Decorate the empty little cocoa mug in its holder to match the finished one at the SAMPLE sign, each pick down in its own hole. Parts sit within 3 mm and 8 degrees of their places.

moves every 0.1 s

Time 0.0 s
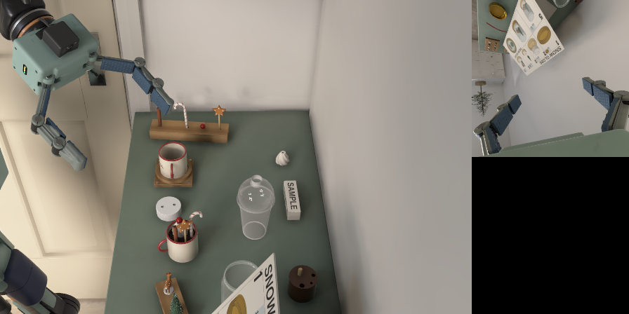C544 R467633398568543440566500575138e339580413

R500500500500500500460
R502500500501501501460
R505501501501503502460
R511503502503506503460
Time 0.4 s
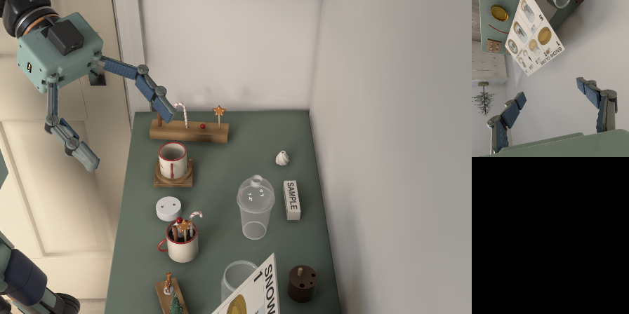C544 R469633398565545439568501573112e341580414

R518505503505509505460
R523506503507512506460
R526508504508514507460
R526508504509515506460
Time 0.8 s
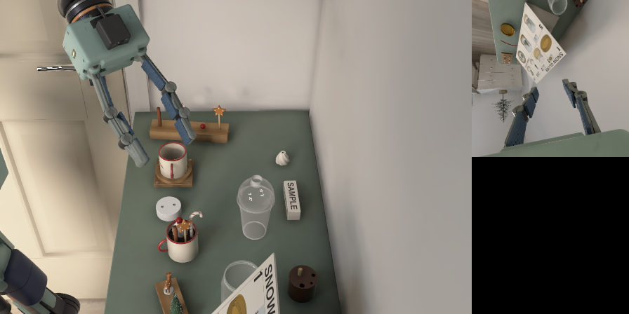C544 R479636400548558434581501559054e360575423

R527508504510515505465
R527508504511515504500
R527508504511514504500
R527508505510514503500
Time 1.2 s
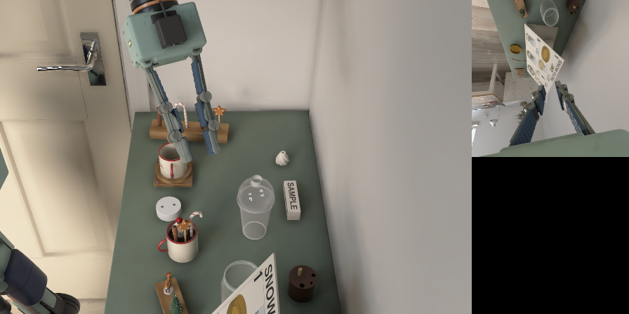C544 R491639402528572436592499539026e382576432

R527508505510515503500
R526509505511514503500
R527509505511514503500
R527509506511514502500
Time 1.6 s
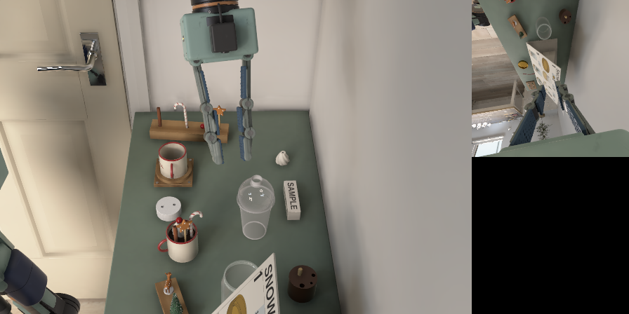C544 R502643404510583444599500517026e405584438

R527509507511515502500
R525511507511515500500
R523513507511514498500
R520515507511514496500
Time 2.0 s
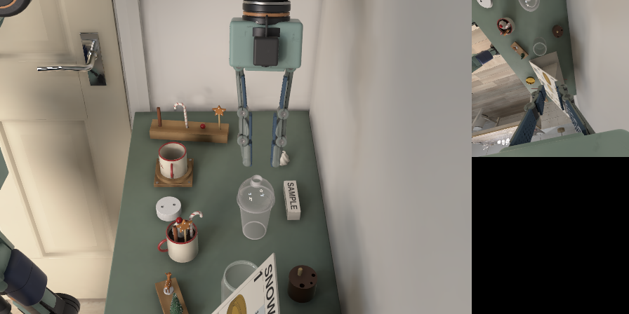C544 R513648408499591459600499495026e425597437

R518517506511515494500
R516520505510514493500
R513521505510514493500
R511522505510514493500
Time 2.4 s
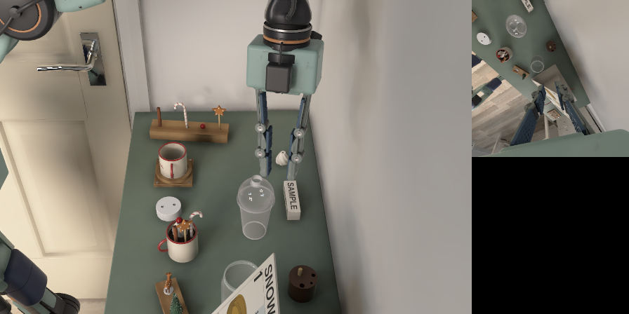C544 R519657411500596474596493472026e432603433

R510523504510514492500
R509524503510514492500
R507524503510514491500
R507525502509514491500
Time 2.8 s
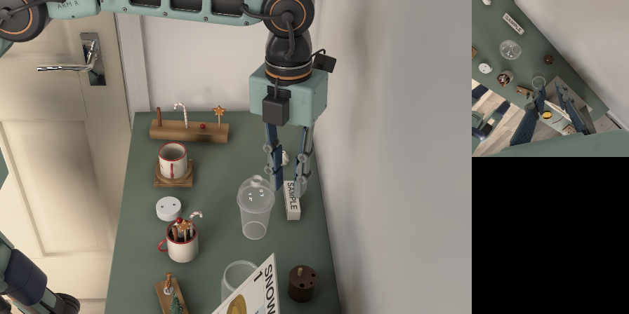C544 R523668412507599488586488451026e431602430

R506526503509514491500
R506526503509513491500
R505526502509513491500
R505526501509514490500
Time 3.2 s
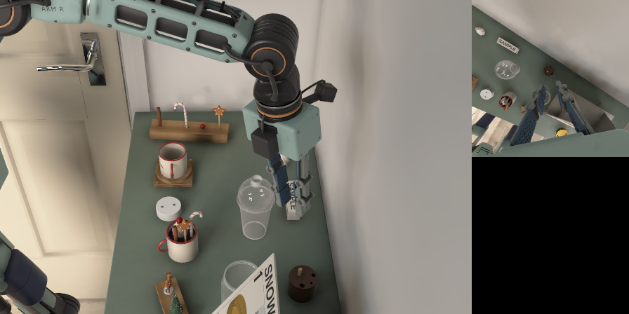C544 R526680413519598499572485432026e427598428

R504527502509514490500
R503527501508514490500
R503527501508514490500e494495500
R503528501508514490500
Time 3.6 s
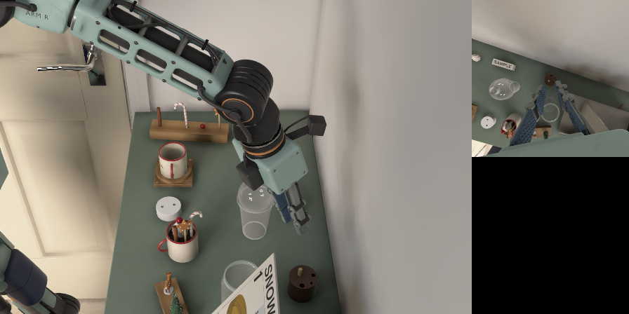C544 R527692414533594506553486416026e424595427

R503528502508513490500
R502528501508513491500
R502528501508514491500
R502529501508514490500
